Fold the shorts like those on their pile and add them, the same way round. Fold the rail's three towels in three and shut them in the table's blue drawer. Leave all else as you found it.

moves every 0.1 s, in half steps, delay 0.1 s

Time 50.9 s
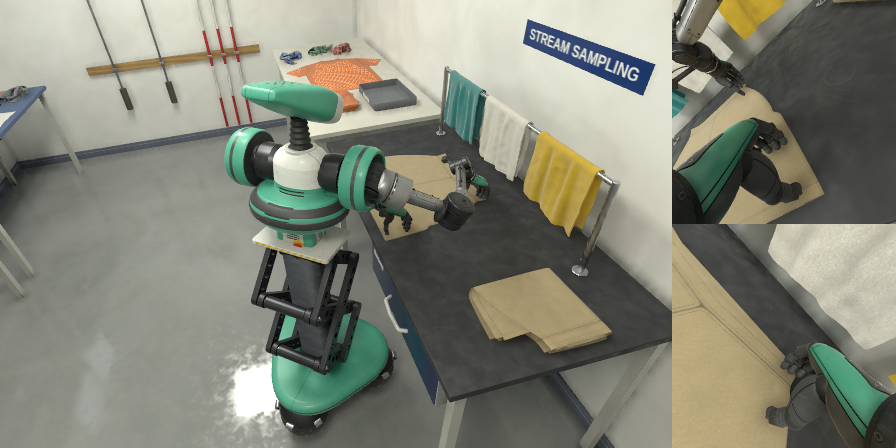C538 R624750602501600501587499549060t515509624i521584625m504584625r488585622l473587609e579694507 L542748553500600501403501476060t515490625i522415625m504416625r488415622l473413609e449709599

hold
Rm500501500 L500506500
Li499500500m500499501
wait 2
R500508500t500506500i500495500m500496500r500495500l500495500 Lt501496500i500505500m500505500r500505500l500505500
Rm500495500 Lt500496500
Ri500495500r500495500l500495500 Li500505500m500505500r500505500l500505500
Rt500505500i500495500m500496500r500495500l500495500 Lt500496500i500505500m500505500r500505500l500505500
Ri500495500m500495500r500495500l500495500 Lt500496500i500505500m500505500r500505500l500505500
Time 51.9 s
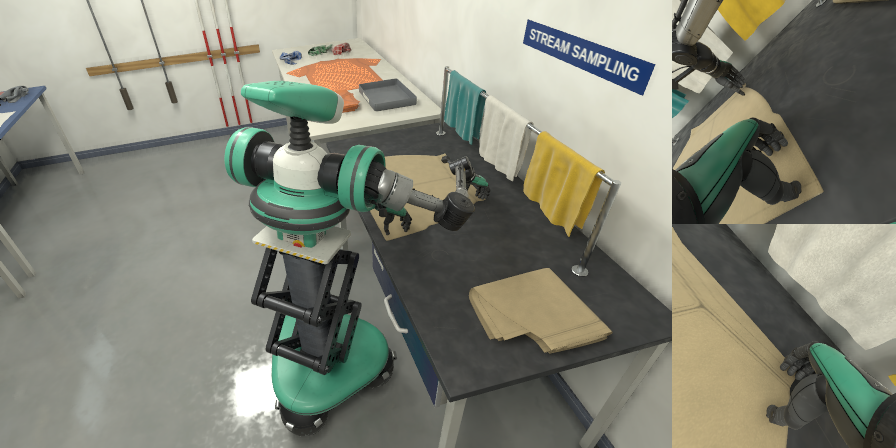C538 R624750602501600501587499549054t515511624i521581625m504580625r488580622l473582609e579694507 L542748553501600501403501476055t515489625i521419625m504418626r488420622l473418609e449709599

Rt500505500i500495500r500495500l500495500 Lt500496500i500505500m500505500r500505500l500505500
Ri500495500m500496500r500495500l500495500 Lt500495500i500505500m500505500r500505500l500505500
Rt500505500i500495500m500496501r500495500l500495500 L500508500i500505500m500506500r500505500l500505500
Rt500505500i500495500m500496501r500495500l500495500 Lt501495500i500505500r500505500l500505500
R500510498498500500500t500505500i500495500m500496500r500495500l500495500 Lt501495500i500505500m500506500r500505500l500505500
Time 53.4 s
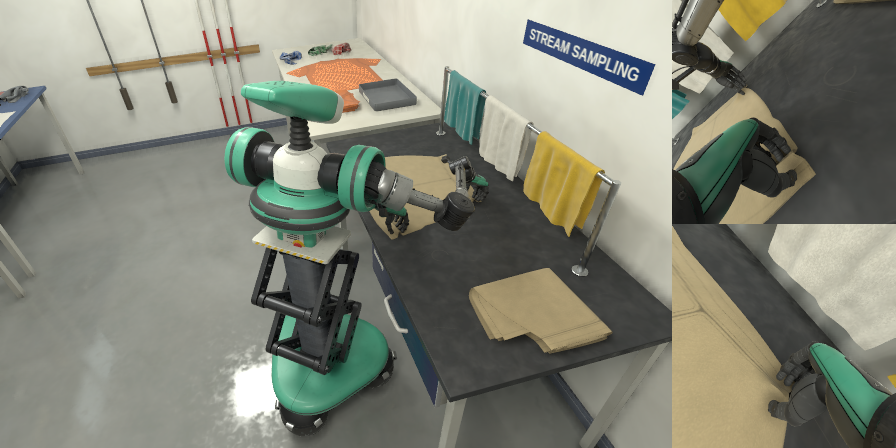C538 R624749602501600500587499549028t515517625i521561626m504560625r488556622l472557609e579694507 L542748553501600501403501475022t515473624i521433626m504438625r488444622l472443609e449709599

Rm500495500r500494500l500494500 Lt500495500m500505500r500506500l500506500
Ri500495500m500495500r500494500l501495500 Lt501494500m500506499r500506500l500505500
Ri500494500m500495500 L500508500t501494500m500507499
Ri500494499m500495500 Lt500494499m500501499r500503499
Ri500493498m500495500 Lt500494499
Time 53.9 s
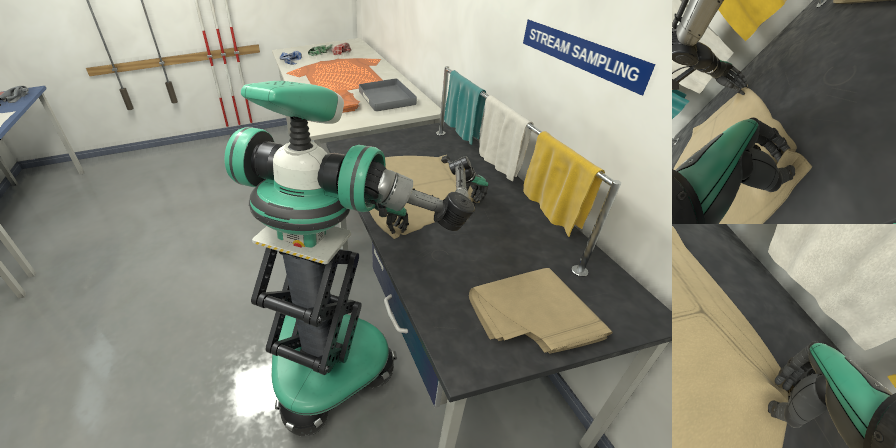C538 R624749602501600500587499549022t515517624i521554626m504553625r488547622l473549610e579694507 L542748553501600501403501476012t515465625i521434626m504443626r487451623l472450609e449709599

Rt500507500i500496499m500497500 L498506500t500494500
Rt501523496i499492497m500498498
R500508500t503538489i498484493m501494496 Lt500494500
R500508500t505547480i498479488m501490494 L500508500t500493500
Rt505540482m501490495 Lt500493499
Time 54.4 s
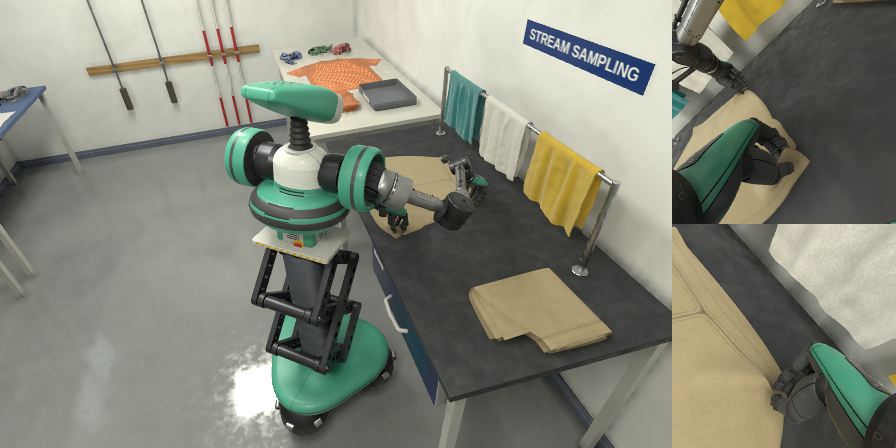C538 R623750602501600500587500549003t515528623i520544623m504547624r488546622l473549609e579694507 L542748553501600501403501476008t515460625i521433626m504441626r487451622l472451609e449709599

Rt505539481m501489495 L500508500t501490496i500507498m500504499r500494499l501492500
Rt505539481 Lt503473488i499517495m501510496r501496499l501494500
Rt505539481i497480489 L500506500t506461478i499525491m501514494
Lt506460477i499525491m501515494
Rt505539481
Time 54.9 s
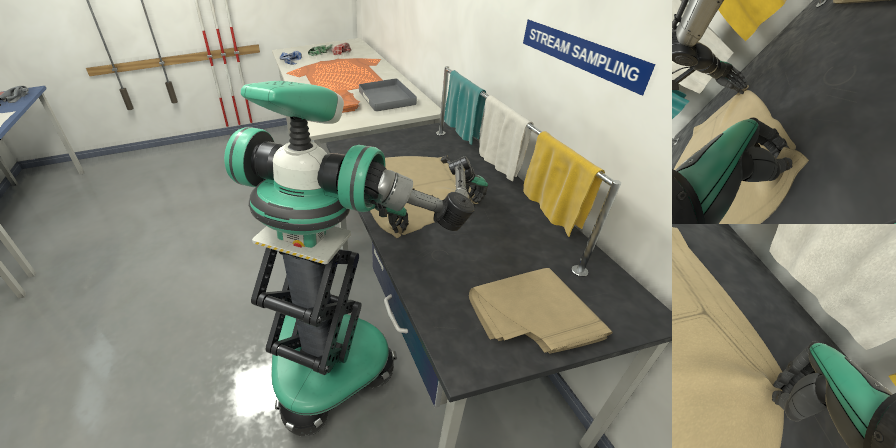C538 R623750602500600500587500549000t516531623i521546624m503545624r488546622l473549609e579694507 L542748553501600501403501476001t515454624i520436625m504441626r488446622l473445609e449709599

Rt505540480 L498508500r500501500
Lt506461476
L500508500
hold
hold
hold
L500506500
hold
L500508500
hold
hold
L500506500
hold
hold
L500508500
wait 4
R502510500 L500506500
hold
R504508500
L500508500
hold
R502508498
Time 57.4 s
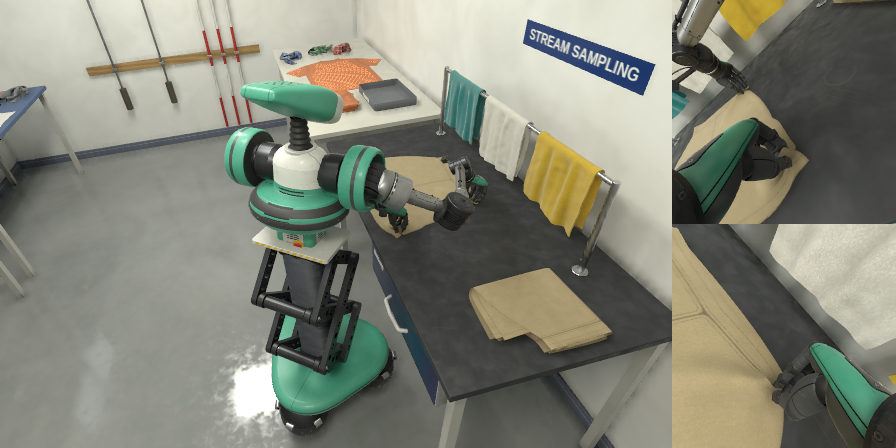C538 R623750602501600500587500549000t516532623i521545624m503545624r488546622l473549609e579694507 L542748553501600501403501476000t515453624i519436626m504440626r488445622l473445609e449709599

hold
hold
R502500500 L500500500
R500494502500502500500 L500490502
R500484504 L502480504
R498474504500502500500 L502472504498500502500
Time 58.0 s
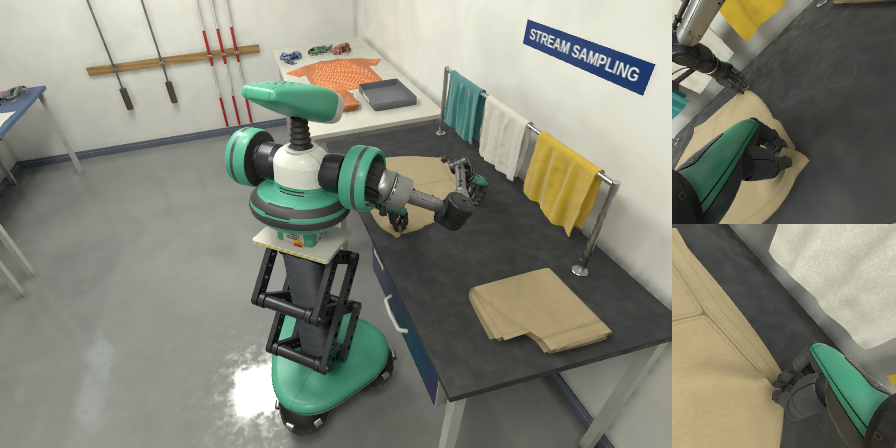C538 R623749602500600500588500548000t516532623i521546624m503546625r488546622l473549609e579694507 L542747554500600501403500476000t515453624i519437625m504440627r488445622l473445609e449709599

R496468503500502500500 L500468504
R496470503 L500466504
R496472503500502502500 L499468506
R498472504 L502468504500500502500
R498476502500502500500 L502474504e511482509
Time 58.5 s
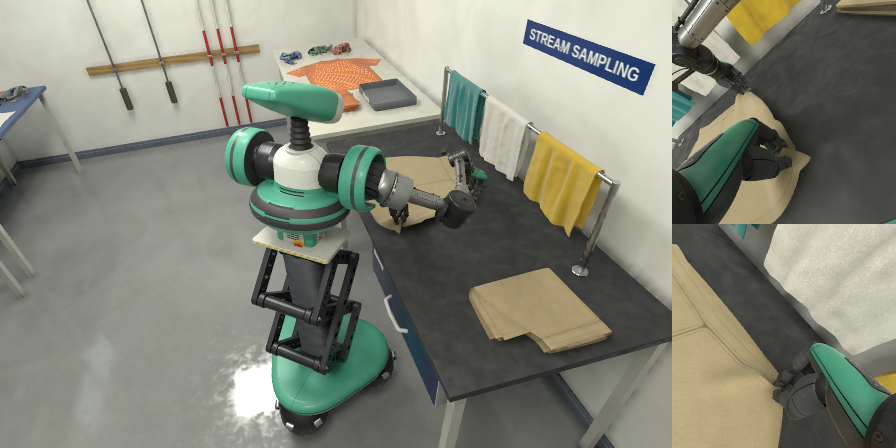C538 R622742603500600500588500547000t516534623i522547624m503546625r488546622l473549609e580692507 L542739555500600500403500476000t515453624i519437625m504440627r488445622l473445609e450707600

R498480502500502500500 L502478502e510478513
R498488500500502500500 L500488502e505484509
Le502494502
R498500500
hold
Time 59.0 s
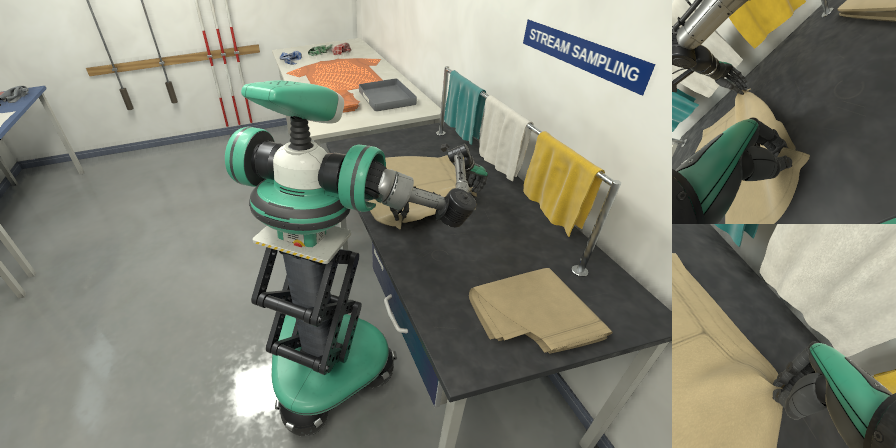C538 R622738603500600500589500546000t516534623i522547625m503546625r488546622l473549609e580691508 L542735556499600500403499476000t515453624i519437625m504440627r488445622l473445609e452703602

L500498500
hold
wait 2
R500494502 L498488504e501492508
R500488504498502500500 L497478508498498500500e502480516
R497484506 L496468514496498500500e501468526
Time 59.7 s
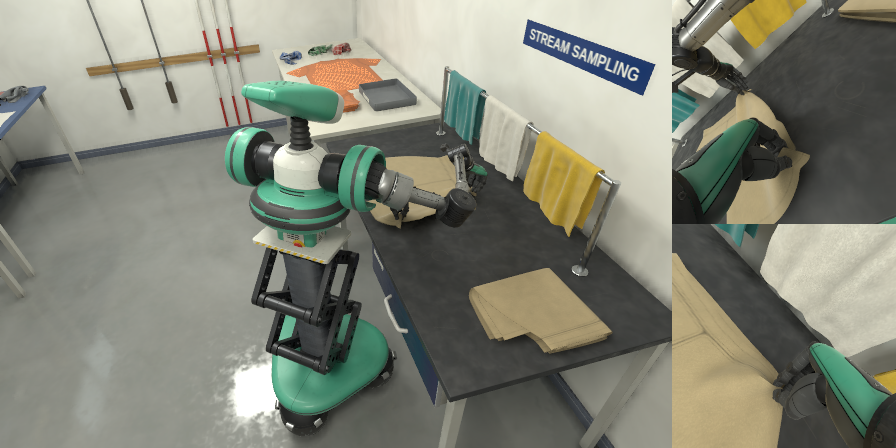C538 R622738603500600500589500546000t516534623i522547625m503546625r488546622l473549609e581691508 L542734556499600500403499476000t515453624i519437625m504440627r488445622l473445609e452702603

R497482508496504500500 L496464516496500498500e500458530
R495482509496504498500 L496460520496500498500e498454534
R495480509496504498500 L495458522496500500500e496450534
R495480509496504500500 L493454525496500500500e492452531
R497476512496504500500 L493452527496500500500e487462527
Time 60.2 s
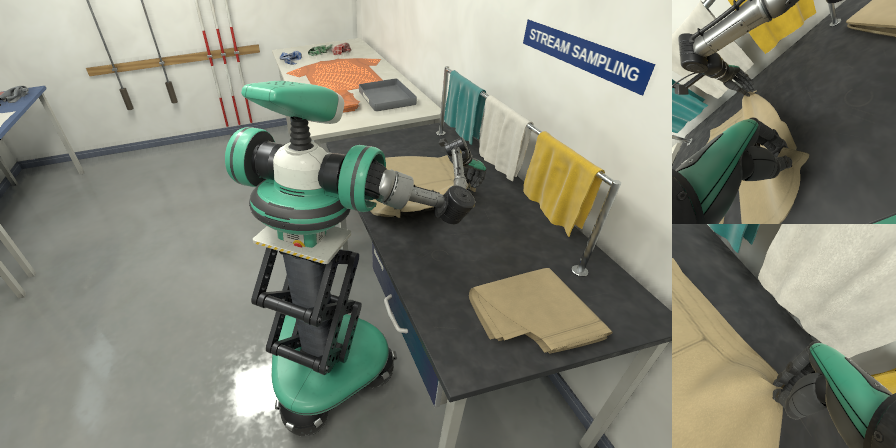C538 R621733606501600497591501543000t516534623i522547625m503546625r488546622l473549609e580691512 L541724561500600496403499475000t515453624i519437625m504440627r488445622l473445609e452692610

R496478514494504497500 L492452529494500499500e483476522
R496478514494506497500 L490452531494500499500
R494478515494506499500 L490452535494500497500
R496476516494506499500 L489454537494500497500
R496478516494504497500 L489456541494498499500
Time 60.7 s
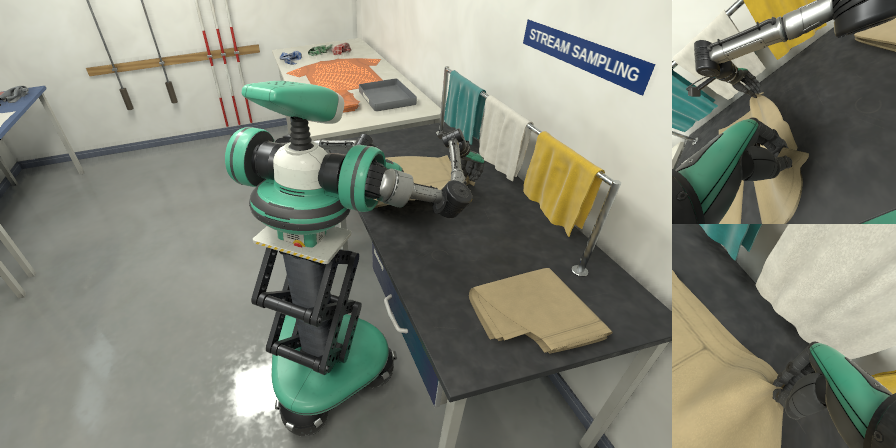C538 R620727609502600492592502538000t516534623i522547625m503546625r488546622l473549609e580691519 L539712569502600491403500475000t515453624i519437625m504440627r488445622l473445609e447685616

R496480516494504497500 L489456543494498499500
R494482515494504497500 L489458543494500499500
R494480517494504497500 L488460545494500499500
R494482517494504497500 L486462547494500499500
R496482516494504497500 L486466547494500497500
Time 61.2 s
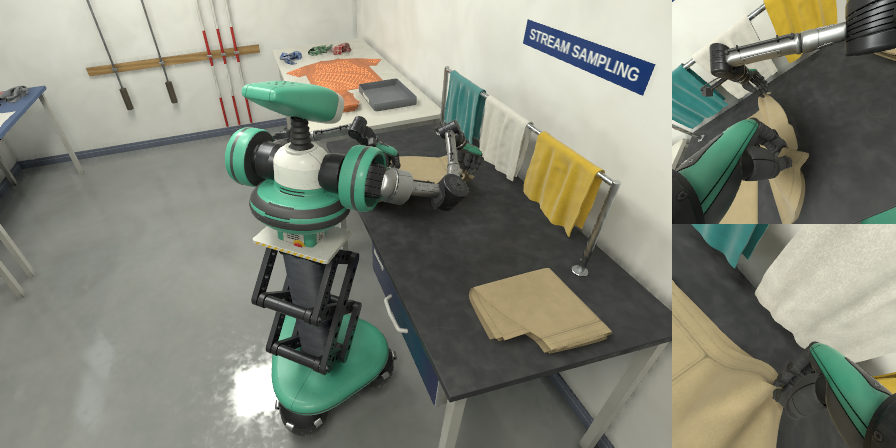C538 R619722613503599487594501535000t516534623i522547625m503546625r488546622l473549609e579689527 L536701580503599486403500474000t515453624i519437625m504440627r488445622l473445609e440682620

R496484516494504497500 L487468545494500497500
R494484515494504497500 L489470543494500499500
R494486513496504498500 L489474543
R497488512496504500500 L489478539496500500500
R499490512496502500500 L490482533
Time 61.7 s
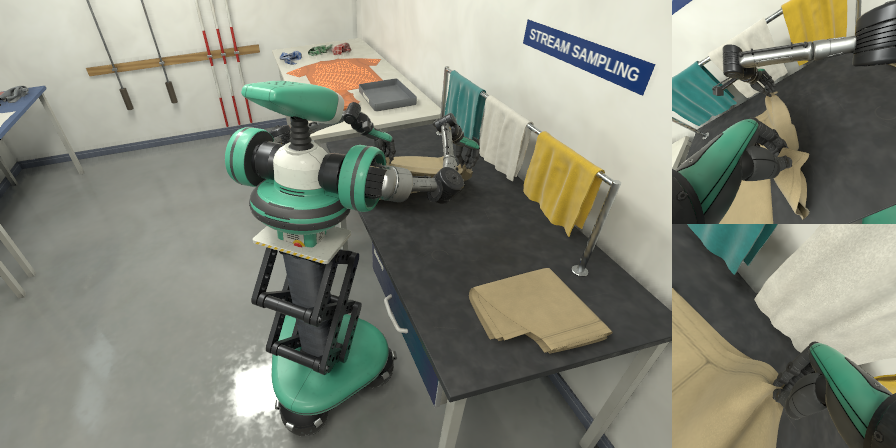C538 R618719617505598482595501531000t516534623i522547625m503546625r488546622l473549609e577687534 L533694592505598482403500475000t515453624i519437625m504440627r488445622l473445609e434680623

R497492510496502498500 L493484527498500500500
R498496504 L494490517498500500500
hold
hold
hold
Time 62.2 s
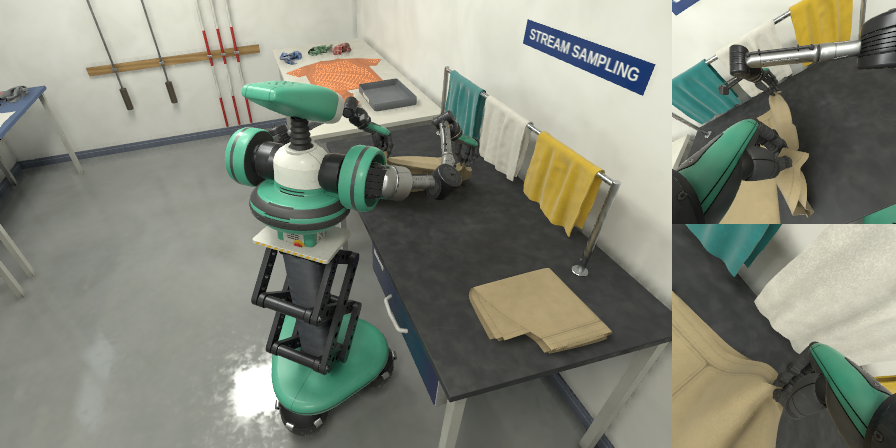C538 R617718618505598480595501530000t516534623i522547625m503546625r488546622l473549609e576686538 L532691597505598479403500475000t515453624i519437625m504440627r488445623l473445609e431680624

hold
hold
hold
hold
hold
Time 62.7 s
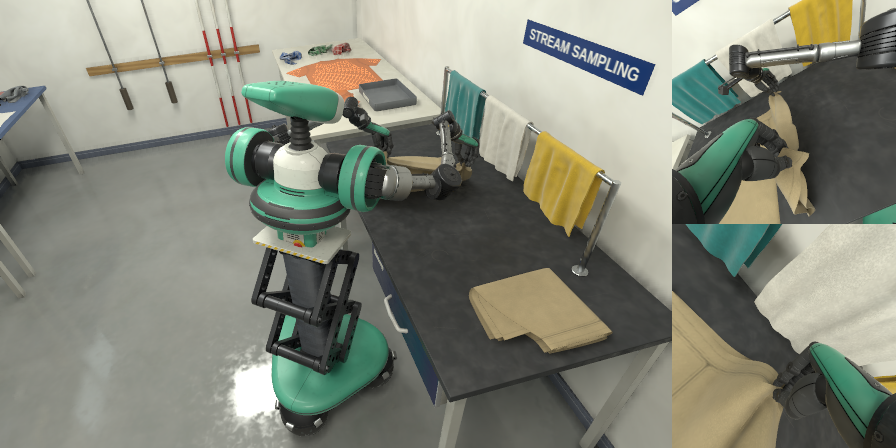C538 R617718619505598480595501530000t516534623i522547625m503546625r488546622l473549609e576686538 L532691597505598479403500475000t515453624i519437625m504440627r488445623l473445609e431680624

hold
hold
hold
hold
hold
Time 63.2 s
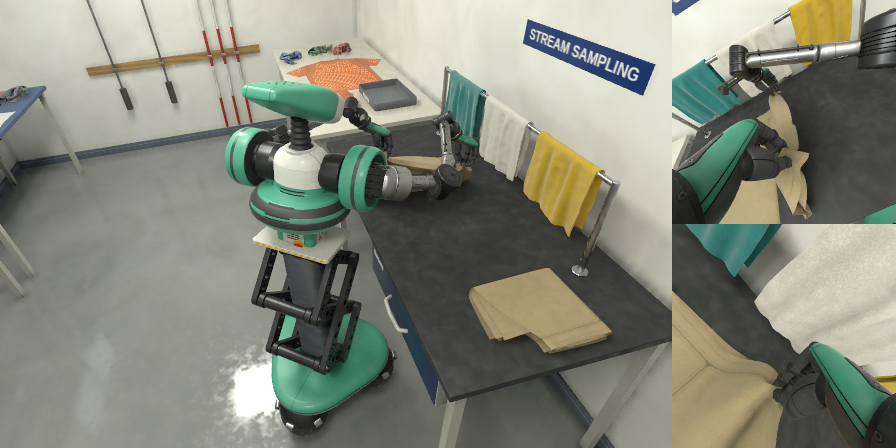C538 R617718618505598480595501530000t516534623i522547625m503546625r488546622l473549609e576686538 L532691597505598479403500475000t515453624i519437625m504440627r488445623l473445609e431680624

B502502500
B507505500
B513510500
B519515500
B525520500
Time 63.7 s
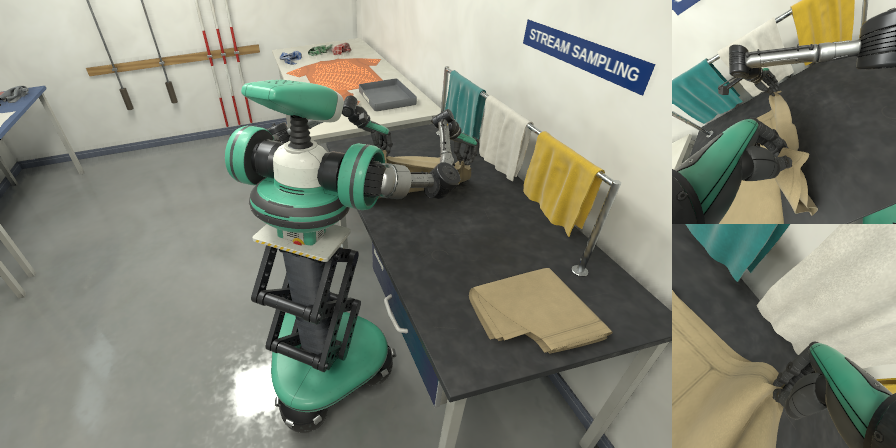C538 R617717622505598480595501530000t516534623i522547625m503546625r488546622l473549609e575686541 L531691600505598480403500475000t515453624i519437625m504440627r488445623l473445609e431680627

B530524499
B533527499
B536529500
B538530500
B539531499
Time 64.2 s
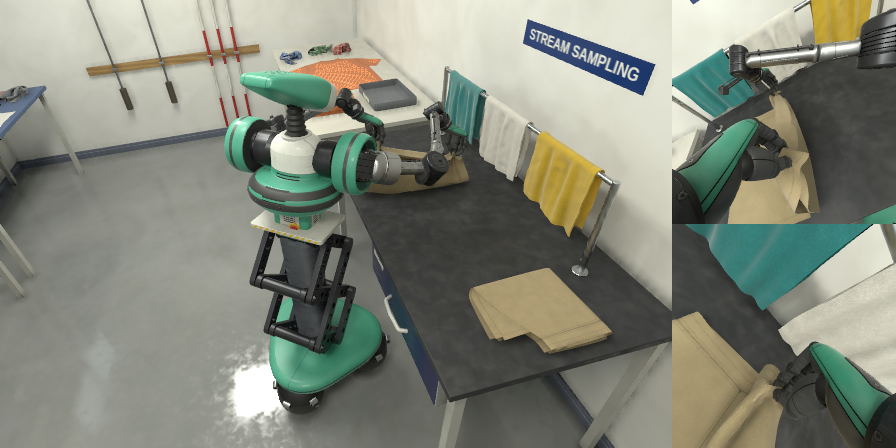C538 R612717644505598480595501530000t516534623i522547625m503546625r488546622l473549609e570686560 L526691622505598480403500475000t515453624i519437625m504440627r488445623l473445609e426680647

R500500502 B538531499
B536530500
B533527500
B530524500
B525520500
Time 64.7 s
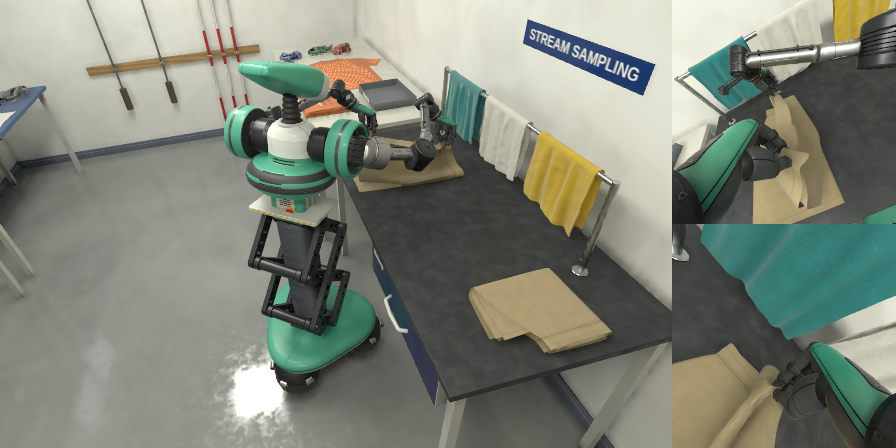C538 R606718667506598480596501530000t516534623i522547625m503546625r488546622l473549609e565686584 L520691645505598479403500475000t515453624i519437625m504440627r488445623l473445609e421680671

B520516500
B514511500
B507506500
hold
hold
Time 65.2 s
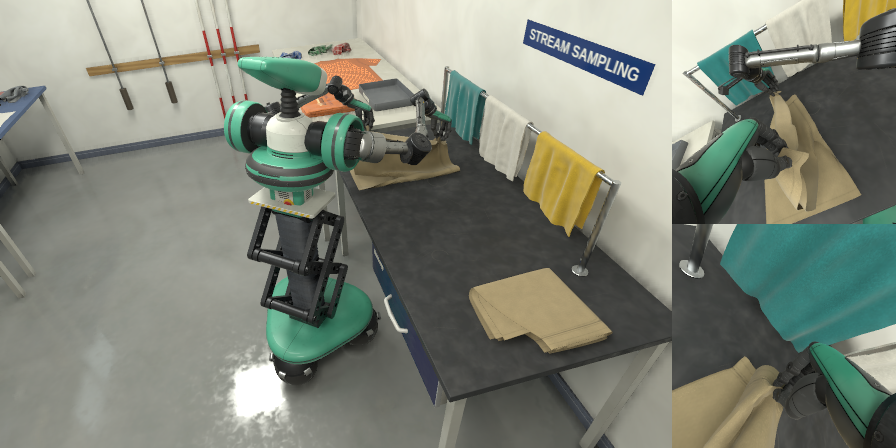C538 R604718677505598479596501530000t516534623i522547625m503546625r488546622l473549609e562686596 L518691655505598479403500475000t515453624i519437625m504440627r488445623l473445609e418680683

hold
hold
hold
hold
hold
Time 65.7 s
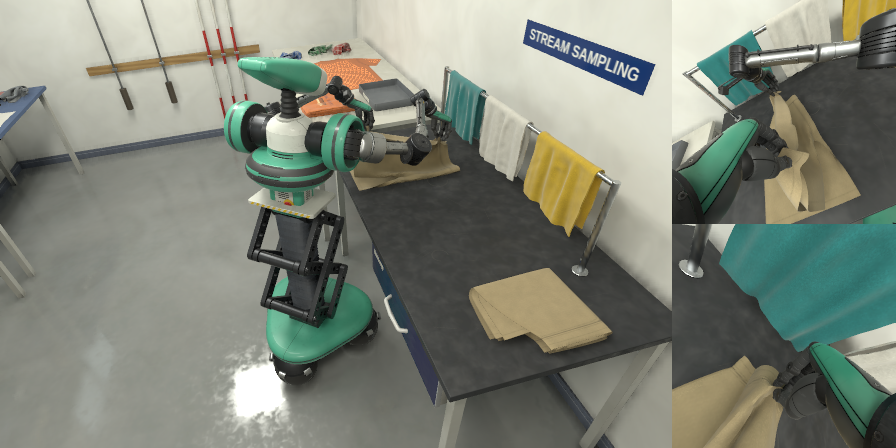C538 R604718677505598480596501530000t516534623i522547625m503546625r488546622l473549609e562686596 L518691655505598479403500475000t515453624i519437625m504440627r488445623l473445609e418680683

hold
hold
hold
hold
hold
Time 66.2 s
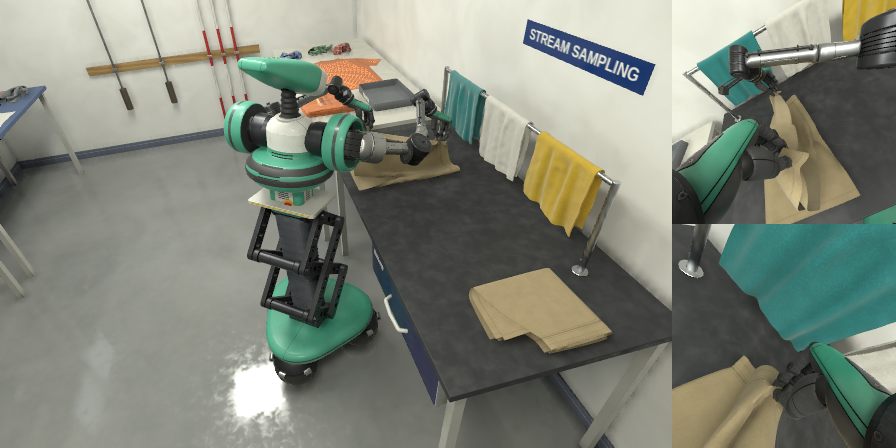C538 R604718676505598480596501530000t516534623i522547625m503546625r488546622l473549609e562686596 L518691655505598479403500475000t515453624i519437625m504440627r488445623l473445609e418680682

hold
hold
hold
hold
hold
hold
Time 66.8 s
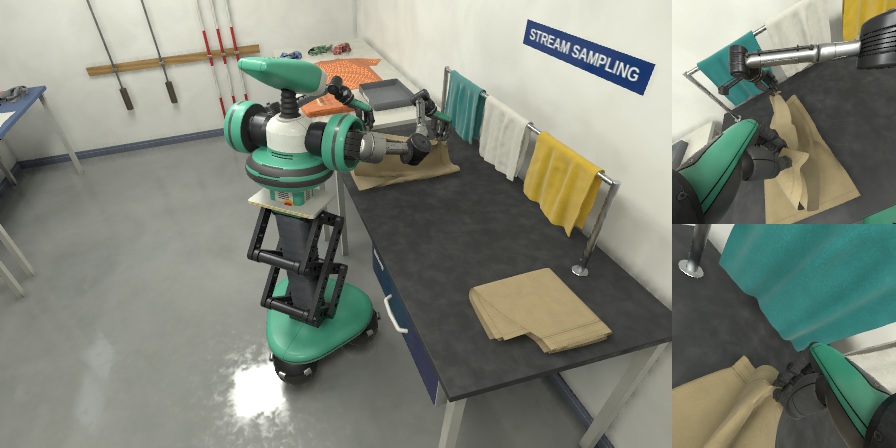C538 R604718676505598480596501530000t516534623i522547625m503546625r488546622l473549609e562686596 L518691655505598479403500475000t515453624i519437625m504440627r488445623l473445609e418680682

hold
hold
R500498496 L501498492
R501496490 L504496482498500500500
R502492486498502500500 L507494475496500500500
R504492484 L507492473496500500500
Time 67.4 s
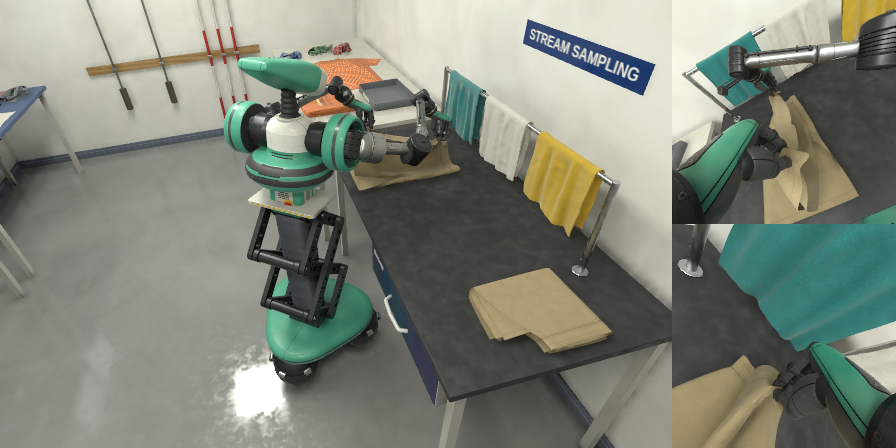C538 R604717676505598480596501530000t516534623i522547625m503546625r488546622l473549609e562686595 L519691653505598479403500475000t515453624i519437625m504440627r488445623l473445609e419680682

R504490484498502498500 L508490469496500498500
R504492482 L508490465494500497500
R502490480498502500500 L509492463494500499500
R505490478498502500500 L509490461494500499500
R504490480498502500500 L509490461494500497500
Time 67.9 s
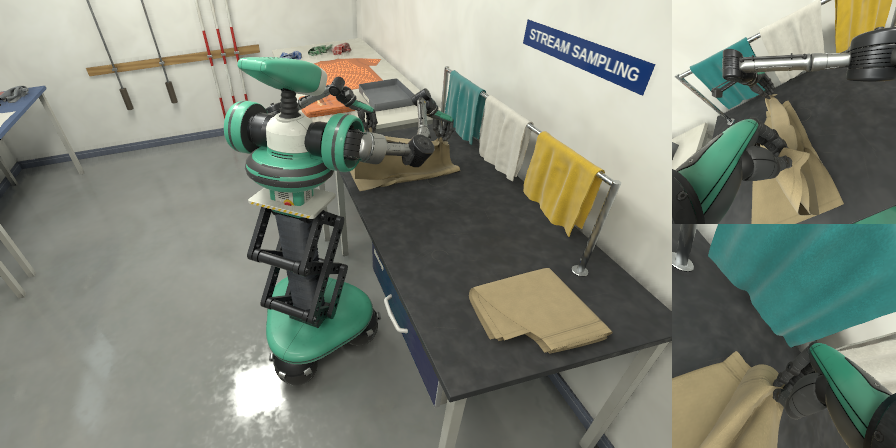C538 R605715671506597478596500528000t516534623i522547625m503546625r488546622l473549609e564686592 L521689645506596474403500475000t515453624i519437625m504440627r488445623l473445609e423680681

R504492480498502500500 L509490461494500497500
R502490480498502500500 L509490463494500499500
R504490480498502498500 L508490465494500499500
R504492482498502498500 L508492467
R504492484498502500500 L508494471496500498500
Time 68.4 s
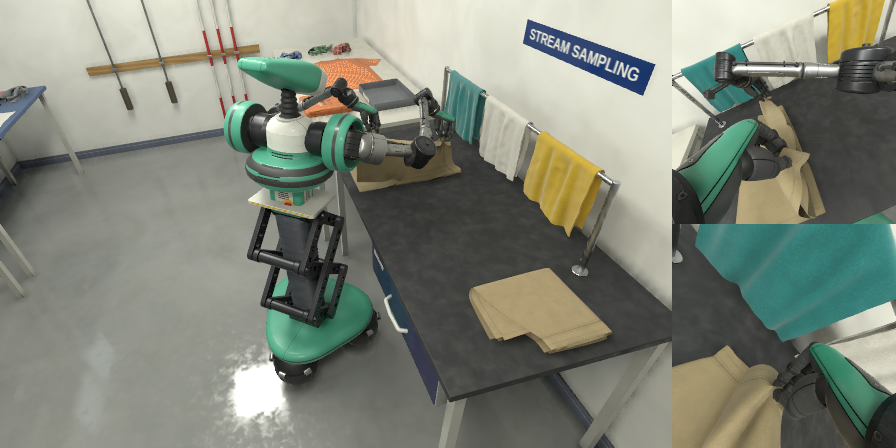C538 R606713666506597477596500526000t516534623i522547625m503546625r488546622l473549609e565686588 L523687635508595470403500475000t515453624i519437625m504440627r488445623l473445609e428680679

R501494488498502500500 L507494475496500498500
R501494490 L504494480
L501496488498500500500
hold
hold
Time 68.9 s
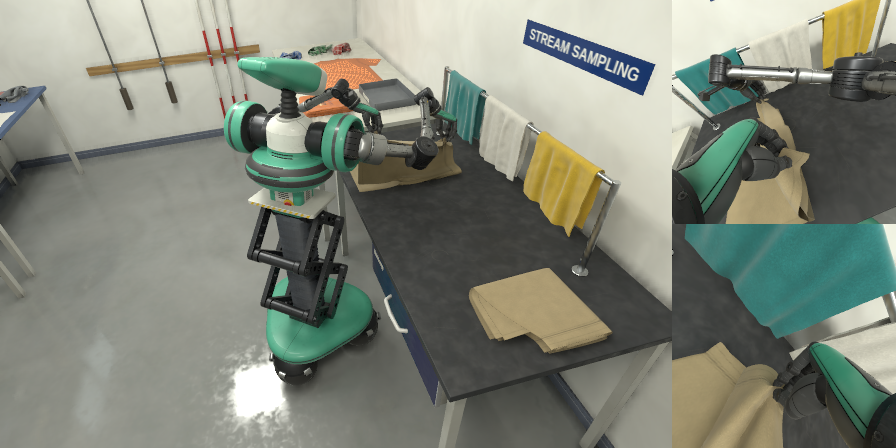C538 R607712663507597476597500525000t516534623i522547625m503546625r488546622l473549609e566685586 L525685629509594467403500475000t515453624i519437625m504440627r488445622l473445609e431680678

hold
hold
hold
hold
hold
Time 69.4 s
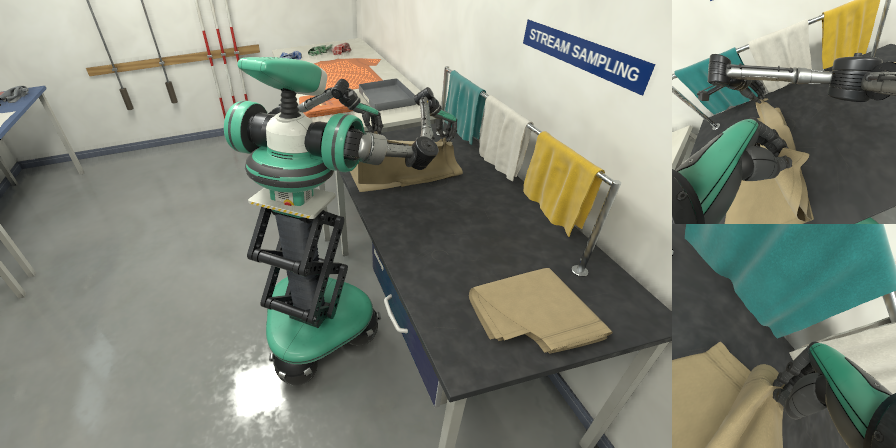C538 R607712663507597475597500525000t516534623i522547625m503546625r488546622l473549609e566685586 L525685629509594467403500475000t515453624i519437625m504440627r488445622l473445609e431680678

hold
hold
hold
R498502502498500500500 L498506504498500500500
R497508508498500498500 L497512510496500500500
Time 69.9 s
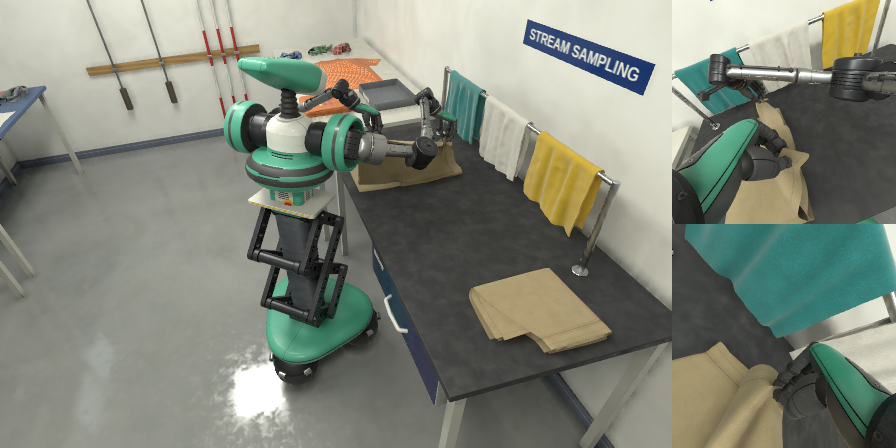C538 R607712663507597475597500525000t516534623i522547625m503546625r488546622l473549609e566685586 L525685629509594467403500475000t515453624i519437625m504440627r488445622l473445609e431680678

R497510512497500496500 L496518514494500499500
R496512514 L496520516494500499500
R496512514497498496500t505538481 L494522519494500499500
R497514512 L494524519492500497500
R496516514497500496500 L493526523492500497500
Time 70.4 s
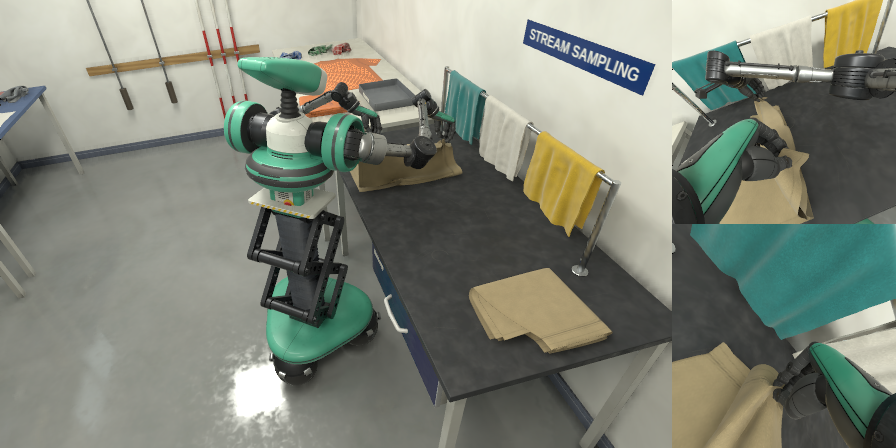C538 R606715666509596473597498526000t516535623i522547625m503546625r488546622l473549609e565686589 L524690632509592462403500475000t515453624i519437625m504440627r488445622l473445609e427685678

R494518513497500494500t505537480 L493528525492500497500
R496516516497498494500 L490530529490500499500
R496518516497498496500 L490532529490500499500
R496518516495498495500 L490534531490500497500
R494518515495498493500 L492536535490500497500
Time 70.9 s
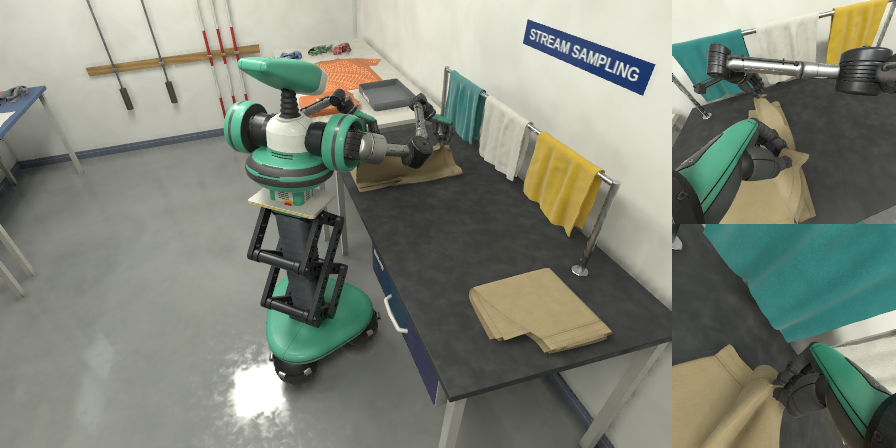C538 R605719669514594470596495527000t516536623i522549625m503545625r488546622l473549609e563688593 L522698639511589455403500475000t515453624i519437625m504440627r488445622l473445609e419692678

R494520515495498493500 L489536537490500497500
R496520516495500493500 L489538539490500499500
R496520516495500493500 L489538541488500499500
R496520516495498493500 L489538541488500497500
R496522514495498493500 L489540543488498497500
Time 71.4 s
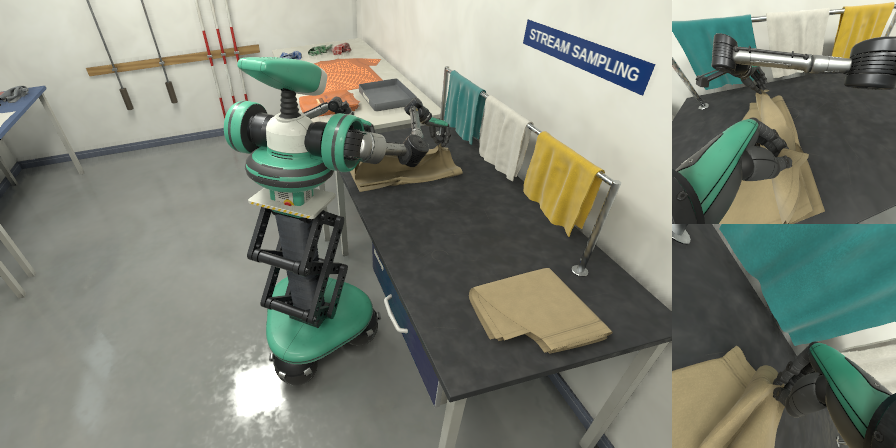C538 R605725673519592465596491528000t516536623i522549625m503545625r488546622l473549609e560689598 L520707648513584447403500475000t515453624i519437625m504440627r488445622l473445609e411698676

R496520514495498493500 L489542543488500497500
R494520513495498495500 L488542547488500497500
R496520516493498495500 L486544547488500497500
R496520516493498493500 L486544547488500499500
R496518514493496493500 L486544547490500499500
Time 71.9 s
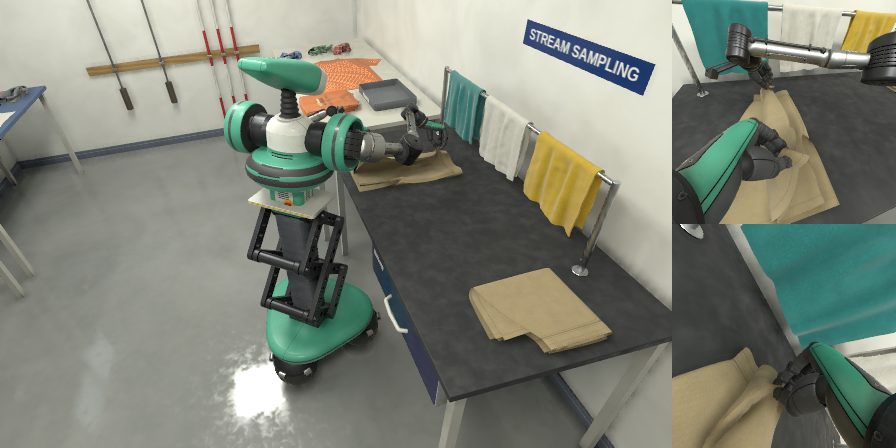C538 R604730677524589460594488530000t516536623i522549625m503545625r488546622l473549609e556690603 L517718660516577438403500475000t515453624i519437625m504440627r488445622l473445609e404703674

R497518512493496493500 L488542547490500497500
R497518512495498493500 L488540547488498497500
R497518512495498495500 L488534545488498497500
R495516511493498495500 L489532543490500499500
R497514512493498495500 L489530541492500499500
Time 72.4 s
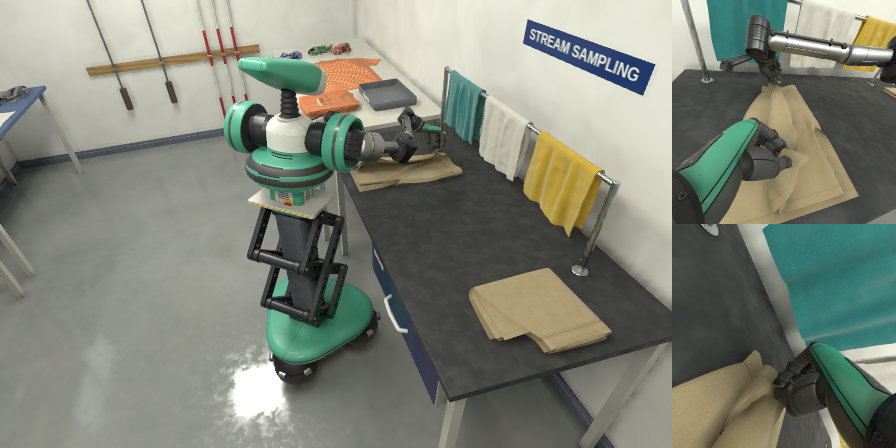C538 R603735680530584456593484534000t516536623i522549625m503545625r488546622l473549609e552691609 L515728672518570431403500475000t515453624i519437625m504440627r488445622l473445609e403706671

R497514510495498495500 L489528541492500497500
R497514510495498495500 L489526539490500497500
R497514508495498495500 L489524537490500499500
R497512510495498495500 L492520533492500499500
R499510508495498495500 L492518533494500497500
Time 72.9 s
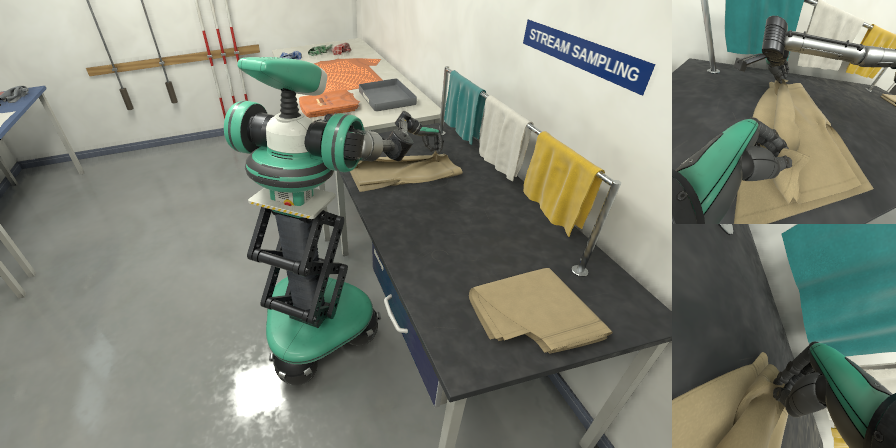C538 R602739683534580451592483536000t516536623i522549625m503545625r488546622l473549609e547690614 L512736682519563425403500475000t515453624i519437625m504440627r487445623l473445609e407707670

R499508506495498495500 L490518529494500499500
R499508506 L493514527494500499500
R499508506496498498500 L493512525494500499500
R500506504496498498500 L493510521
R500504502 L495506511498500500500
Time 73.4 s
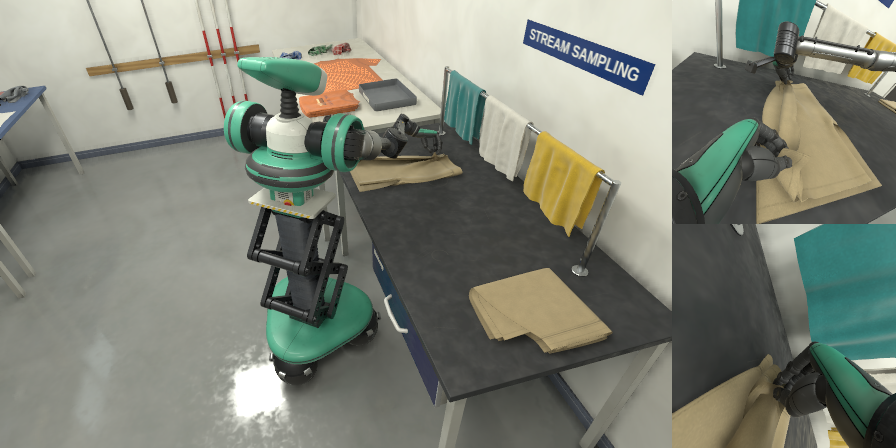C538 R602741685537577449591481538000t516536623i522549625m503545625r488546622l473549609e542690618 L510740689520558421403500475000t515453624i519437625m504440627r487444623l473445609e412706671

Lm500517492
hold
Lm501517492
hold
Rt504536482r500501500l499500500 Lt506462477m503516492
Rt502524490i498489495m501500498r499509501l498507501 Lt503477488i501513495m501508495r500496500l498493501
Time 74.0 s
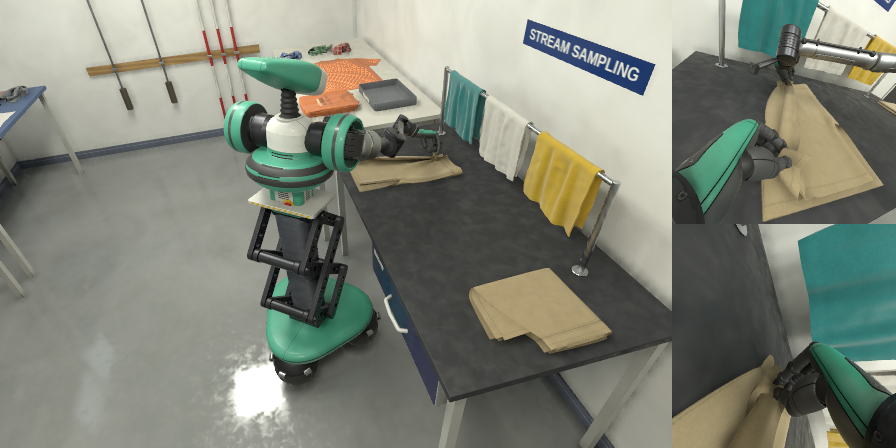C538 R602742685538576448590481539000t516536623i522549625m503545625r488546622l473549609e541690619 L510740691521557421403500475000t515453624i519437625m503439627r487444623l473445609e413705671

Rt500498499i500513501m500520501r498524502l497519502 Lt501509499i501495499m500491498r500488500l498483501
Rt499477502i500528501m500533502r499533501l500532500 Lt500531501i501482500m500482498r500476499l500474500
Rt499471502i499530500m501527501r500521499l501525499 Lt500533501i500480500r500482499
Rt499477501i499522499m502516500r502508498 L500500500t499529500m500487500l501488499
Rt500492499i499509499m501508499r501505498l501506499 Lt499512499i500496500r500494499
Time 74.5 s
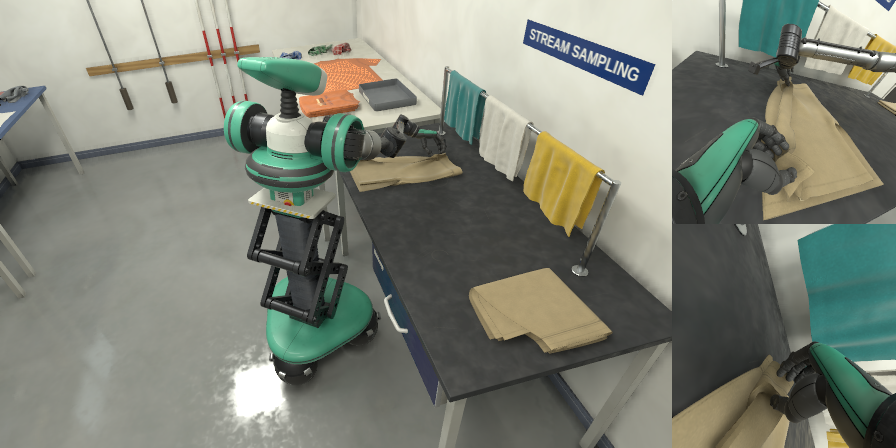C538 R602742685538576448590481539040t515519625i522573627m503574626r486577623l471578611e541690619 L510741691520557421403500475039t516477625i521422625m504424625r487423622l472420610e413705671

Rl501503499
Rt500501500
hold
hold
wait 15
R498496504502502500500 L497496508
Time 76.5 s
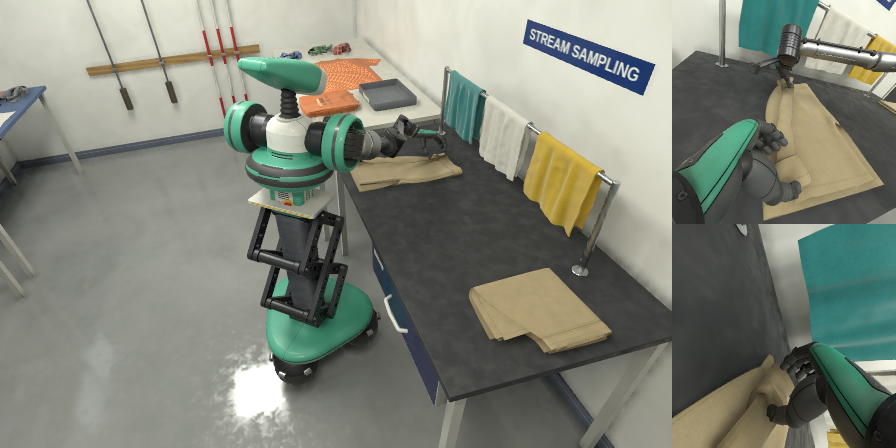C538 R602742685538576448590481539055t515512624i521582626m504582625r487582621l472584609e542690619 L510741691520557421403500475056t515489624i521418625m504418625r487417621l472416610e413705671

R493494509506502501500 L496494516
R490488513508500503500 L495490524
R488486513510500503500 L493486525
R488482513512500501500 L493482527
R489480511512500503500 L493480527
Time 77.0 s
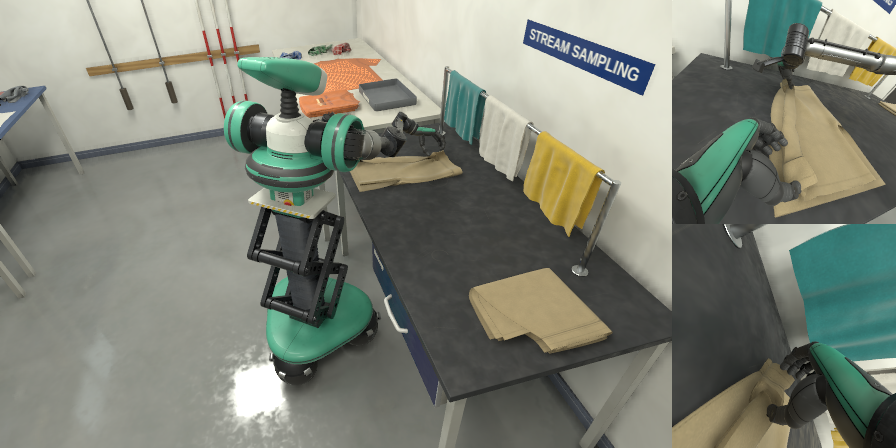C538 R600740688537580453591480537055t515512624i521582626m504582625r487582621l472584609e542689619 L509739696520557421403500475056t515489624i521418625m504418625r487417621l472416610e415703672

R489476505514500504500 L493476525502500500500
R490470501515500506500 L493472523506500503500
R490466497517502508500e534498468 L493466521512500503500e486478516
R493462495521502511500e536494468 L494460517518500504500
R493460493521502511500 L496456516520500504500
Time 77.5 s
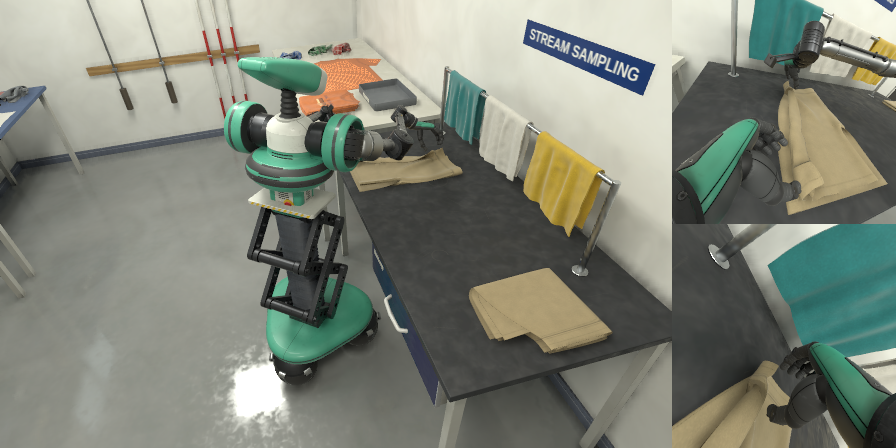C538 R597733689532588464592480534055t515512624i521582626m504582625r487582621l472584609e548690613 L507732703519562424403500475056t515489624i521418625m504418625r487417621l472416610e415698675

R493458491521502511500 L496454514518500504500
R493460493519502510500 L497454512516500504500
R495462493517502508500 L497456510516500504500
R495466495515502508500 L499460506514500504500
R497472494511502505500 L498468504512500503500
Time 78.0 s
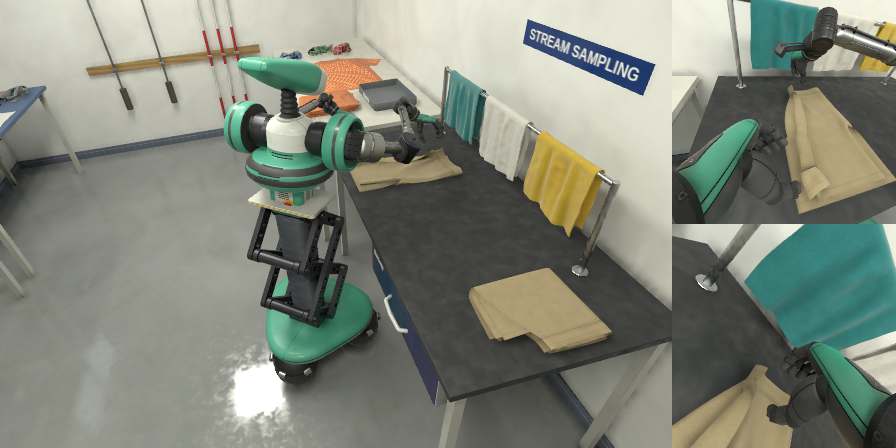C538 R595723688524595480594482529055t515512624i521582626m504582625r487582621l472584609e555689605 L506721706517574435403500475056t515489624i521418625m504418625r487417621l472416610e411693679

R498482496 L500480502
R500494498502500502500
hold
hold
R495502493502500502500t500497500i500502500m500502500r500503500l500503500 L508502483506500501500t500502500i500498500m500498500r500498500l500497499
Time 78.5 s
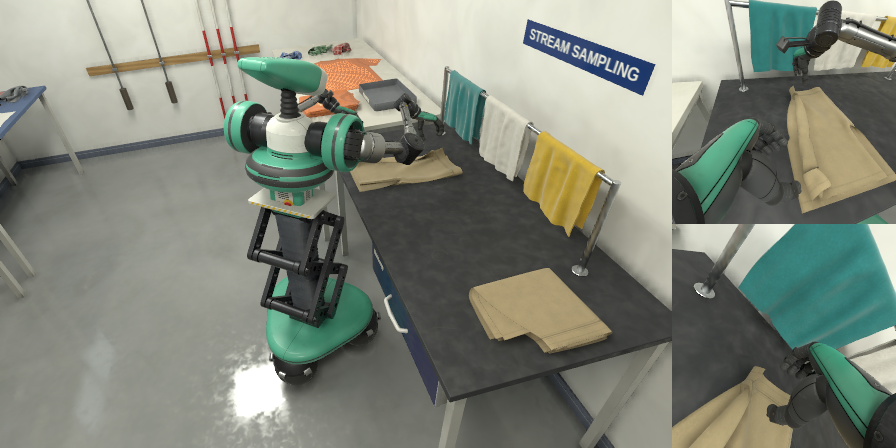C538 R595720688522596484595483528055t515512624i521582626m504582625r487582621l472584609e557689603 L506718707516577438403500475056t515489624i521418625m504418625r487417621l472416610e410691680

R492506487505500505500t500492500i500508500m500508500r500509500l500507499 L516506466514500504500t500508500i500492500m500492500r500492500l501494499
R489512478509500507500t500486500i500513500m500513500r500514500l500511498 L522510452521500507500t500513500i500487500m500487500r500487500l501491498
R487516474509500509500t500484500i500516500m500516500r500516500l500513496 L526512449525500507500t500516500i500484500m500484500r500484500l500489496
R487520474509502509500t500484498i500513499m500516499r501513500l500512495 L531518443527500507500t501516499i500487500m500484500r500486500l500488494
R485524474511502509500i500508498l500508496 L534524440529500508500l499489495
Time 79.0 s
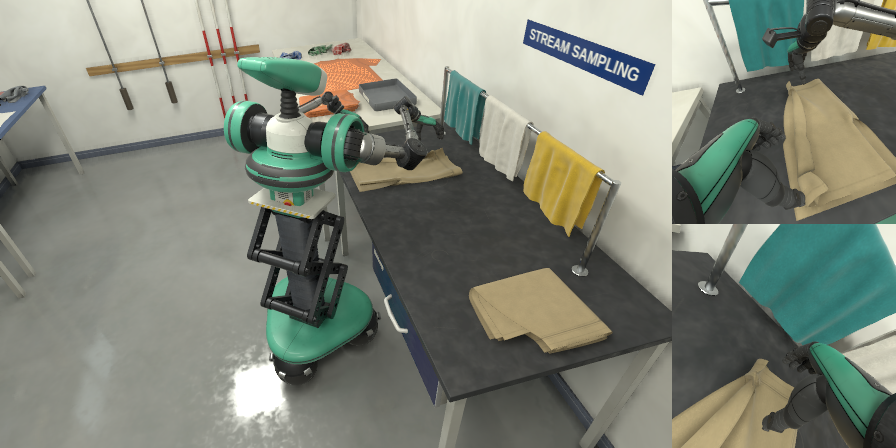C538 R592723684516598490595487527089t515495625i521599626m504598626r487599622l472599605e558692598 L511720697512586451403500475088t515505624i521401626m504402626r487401622l473404606e407693679

R485530474513500512500i500505499m500505500r500506500 L534530438533500508500t500505499i500495499r500494500l500495498
R483534472512500514500 L536534436533500508500e508500499
R483536474511500511500 L536536438531500508500l500499500
R485540476507502511500 L535540442529500508500
R484544480503500508500e503510472 L533544446527502507500
